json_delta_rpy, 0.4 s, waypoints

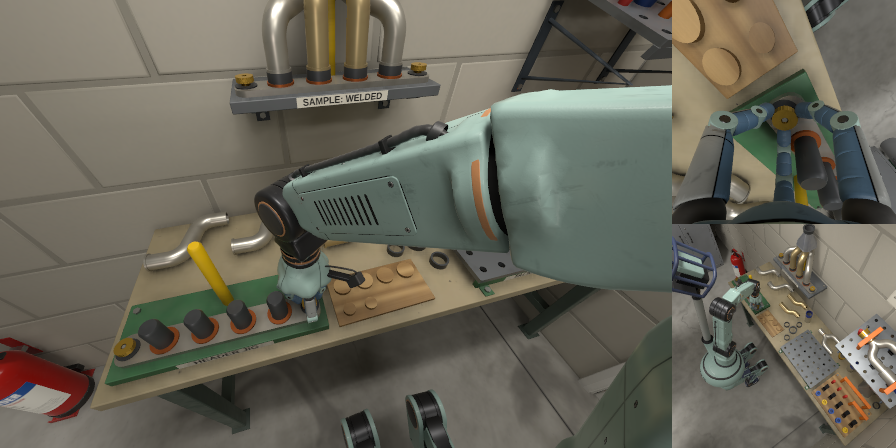R 349 183 807, 0 0 -100, -50 87 0, 27, tips 0 -21 147, 20 12 147, -18 10 146. Base. Head -14 45. Camera 103 190 1259, 69 -18 -70, -25 -97 0

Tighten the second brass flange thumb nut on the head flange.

{"arm": {"position": {"x": 0.2, "y": 0.2, "z": -0.4}, "rotation": {"roll": 0.0, "pitch": 0.0, "yaw": -0.3}, "grip": 0.06, "thumb": {"thumb_x": 0.0, "thumb_y": 24.6, "thumb_z": -13.2}, "index": {"index_x": -29.3, "index_y": -17.2, "index_z": -18.9}, "middle": {"middle_x": 27.3, "middle_y": -15.6, "middle_z": -18.3}}}
